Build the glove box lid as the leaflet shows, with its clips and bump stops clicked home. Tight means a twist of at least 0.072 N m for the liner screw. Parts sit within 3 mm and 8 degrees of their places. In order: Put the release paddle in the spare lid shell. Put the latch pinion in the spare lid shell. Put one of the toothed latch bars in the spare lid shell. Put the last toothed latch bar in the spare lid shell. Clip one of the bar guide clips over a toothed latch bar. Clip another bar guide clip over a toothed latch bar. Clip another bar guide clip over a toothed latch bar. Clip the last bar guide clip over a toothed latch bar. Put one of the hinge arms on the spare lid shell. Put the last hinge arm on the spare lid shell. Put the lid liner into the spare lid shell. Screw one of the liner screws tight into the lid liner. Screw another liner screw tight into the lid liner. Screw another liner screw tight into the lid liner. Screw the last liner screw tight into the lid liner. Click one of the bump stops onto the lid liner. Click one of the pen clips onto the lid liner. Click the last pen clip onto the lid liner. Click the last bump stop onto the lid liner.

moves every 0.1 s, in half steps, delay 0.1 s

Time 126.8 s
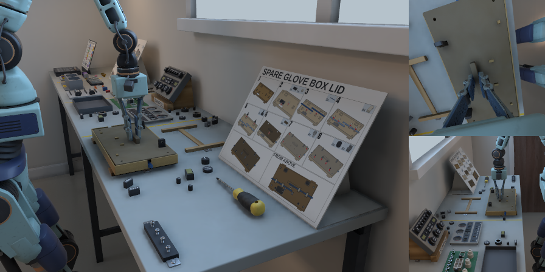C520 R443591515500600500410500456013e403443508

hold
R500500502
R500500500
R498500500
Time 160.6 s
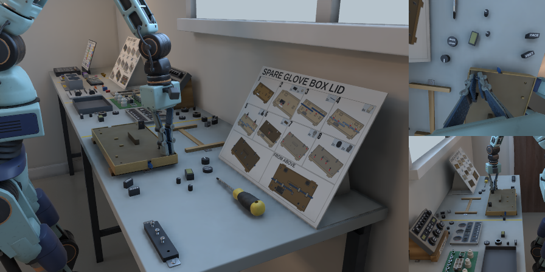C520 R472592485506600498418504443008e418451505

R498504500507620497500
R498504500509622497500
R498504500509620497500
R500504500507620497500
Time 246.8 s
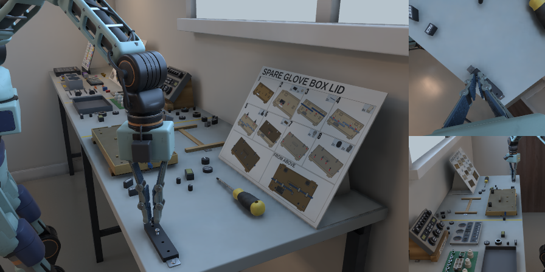C520 R471593405500600500600500493008e413482456

R490436525500484500500
R478434549502476500500
R467450578502466500500
R460474599500458502500
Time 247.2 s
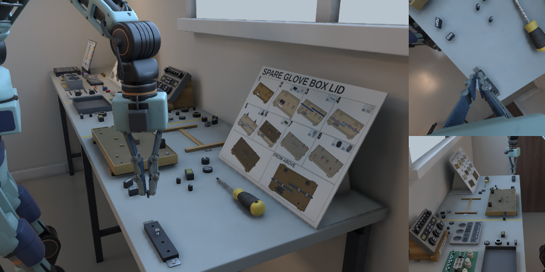C520 R467580415501600500599499511008e406467462

R456492608500454502500
R456498608502452502500
R452500608502452502500
R454500608502452502500
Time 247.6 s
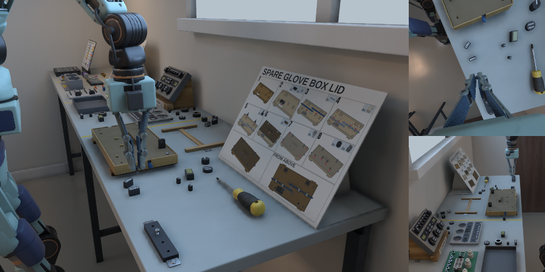C520 R457579439500600499589500546008e397454472

R454500608502454502500
R455502606502456502500
R460506597502462502500e477474541
R464514587502468502500
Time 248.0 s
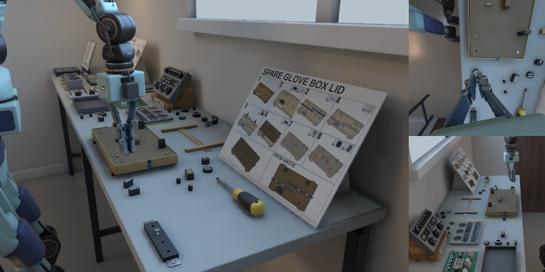C520 R448580462499600499569501572008e390447482

R474528563500480500500
R484536536500488500500
R493534517502494500500
R499522504
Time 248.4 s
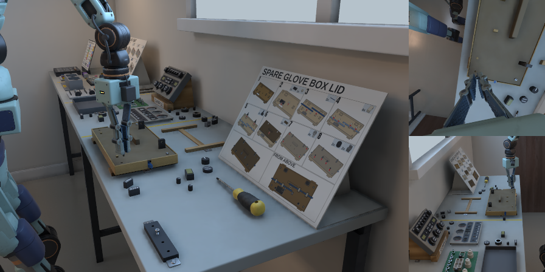C520 R444587471499600499560501580008e392447484

R500510498
hold
R500500500
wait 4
R500502500
R498502500
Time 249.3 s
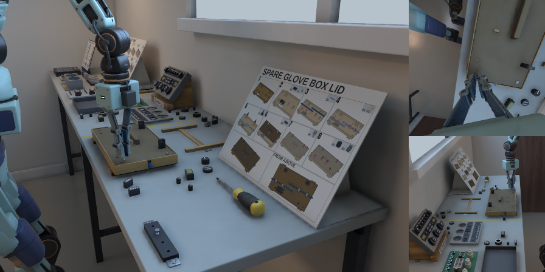C520 R444588471499600500560501580008e393448483

R496504499
R494504499
R492504499500500502500
R492504499
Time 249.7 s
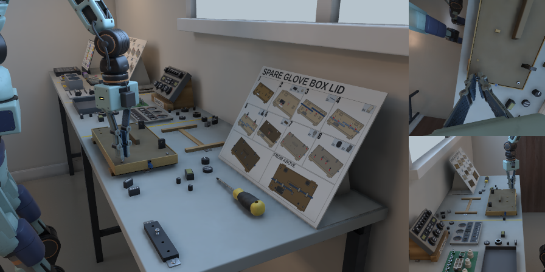C520 R443589471499600500560501580008e393448483

R496506501
R498508500502500500500
R500508500
R500508500
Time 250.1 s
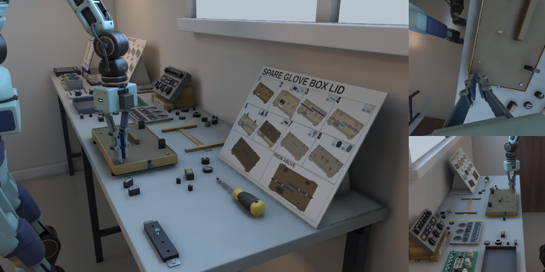C520 R442590471498600500560501580008e394449483

R500508500
R500508500
R502506500
R500500500
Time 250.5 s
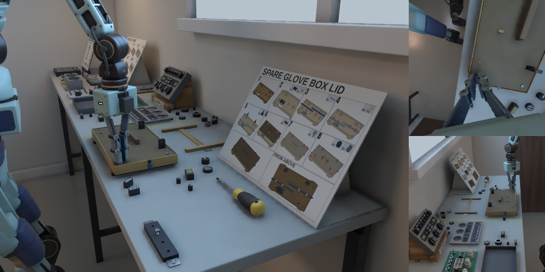C520 R442592471498600501560501580008e395449482

hold
hold
hold
hold
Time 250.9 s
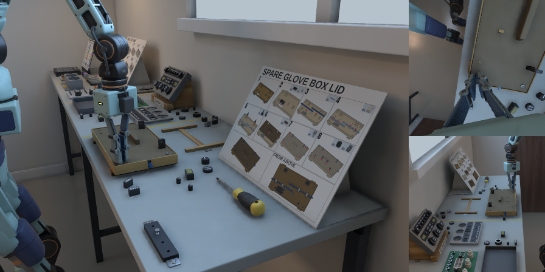C520 R442592471498600501560501580008e395449482

hold
R502500500498538498506
R502500498496578497500
R502500498494602499500
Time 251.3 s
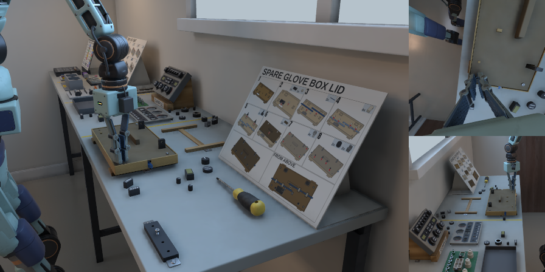C520 R442592471499600500575500566008e395449485

R502500498494612499500
R500500498494616497500
R500500498496618497500
R500502498496618497500e514508551
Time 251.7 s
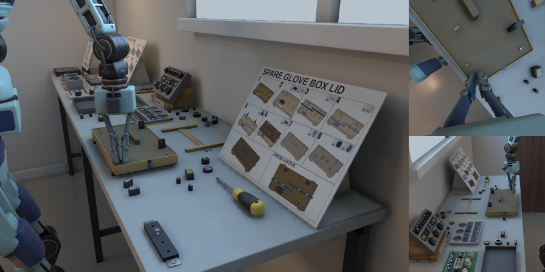C520 R442592471500600497599500488008e397449494

R500502498494616497500
R500502500494616497500
R500502500495616495500
R500502500495616495500
